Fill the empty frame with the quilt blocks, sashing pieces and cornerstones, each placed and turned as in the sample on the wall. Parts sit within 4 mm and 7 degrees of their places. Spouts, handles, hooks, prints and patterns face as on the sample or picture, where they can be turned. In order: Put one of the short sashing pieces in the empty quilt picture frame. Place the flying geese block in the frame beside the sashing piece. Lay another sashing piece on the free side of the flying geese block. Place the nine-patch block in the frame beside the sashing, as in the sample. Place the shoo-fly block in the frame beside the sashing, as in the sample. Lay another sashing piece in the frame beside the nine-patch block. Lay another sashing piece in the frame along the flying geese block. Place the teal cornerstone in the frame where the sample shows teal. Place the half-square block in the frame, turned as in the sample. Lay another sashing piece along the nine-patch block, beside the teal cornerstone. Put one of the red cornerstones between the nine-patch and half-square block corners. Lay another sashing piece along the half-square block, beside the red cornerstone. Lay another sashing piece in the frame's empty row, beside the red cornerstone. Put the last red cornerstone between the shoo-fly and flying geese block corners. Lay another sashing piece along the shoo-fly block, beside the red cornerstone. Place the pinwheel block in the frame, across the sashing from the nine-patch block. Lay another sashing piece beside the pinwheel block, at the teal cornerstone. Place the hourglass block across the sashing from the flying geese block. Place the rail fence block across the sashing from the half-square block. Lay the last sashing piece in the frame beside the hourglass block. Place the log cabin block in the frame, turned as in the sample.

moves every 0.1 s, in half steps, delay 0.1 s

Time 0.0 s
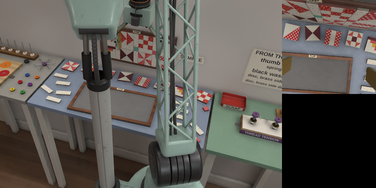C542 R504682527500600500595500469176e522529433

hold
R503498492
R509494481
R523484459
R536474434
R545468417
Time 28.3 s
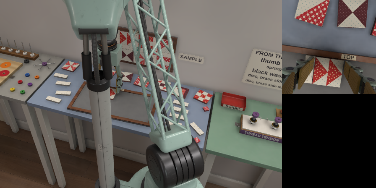C542 R469732522500600500597500475085e495548463

R500498500
R500488500
R498476500500500500506
R486470497
R468472494500502500500
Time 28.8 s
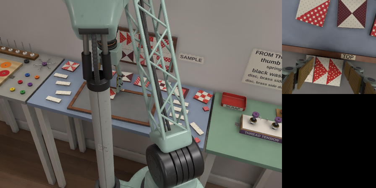C542 R469729522500600500597500475082e496547461

R439478486
R415482481498502500500
R401486478498504500500
R401488478
R401492476500502502500
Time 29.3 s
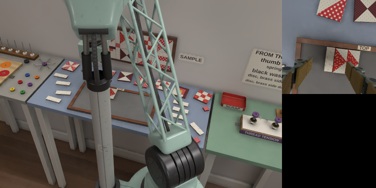C542 R452723519501600500596499473088e488546455

R401496476500502504500
R401500476500504504500
R399502477
R399508477500502504500
R401510478500502504500
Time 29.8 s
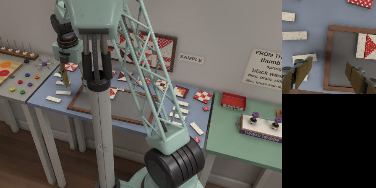C542 R426722512502600501595499470088e474549451

R405512478500504504500
R415516479
R437522486
R460522491
R482516497
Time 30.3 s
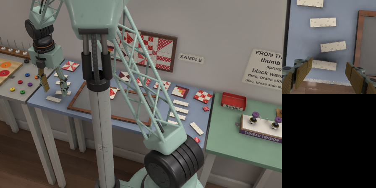C542 R403726507502600501595498468088e460555449

hold
hold
hold
R500520500
R500538502498502500500
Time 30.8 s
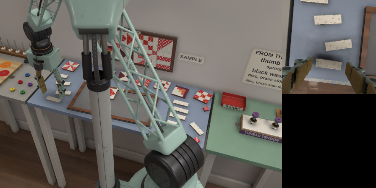C542 R401728506500600501595500468088e458557450

R500540502
R502524500
R500508498
R500504500502500500483
R500500500
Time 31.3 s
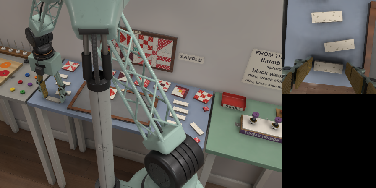C542 R401735507500600500595500468088e456560453

hold
hold
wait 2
R500498500500500500495
R500488500
R502476500
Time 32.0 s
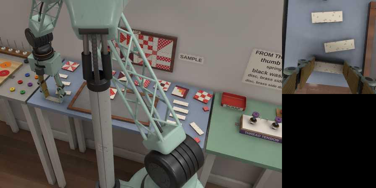C542 R401735507500600500595500468075e456560453

R514466501500506500500
R532466502500516500500
R562470506498532500500
R588474510498546500500
R604478509498554500500
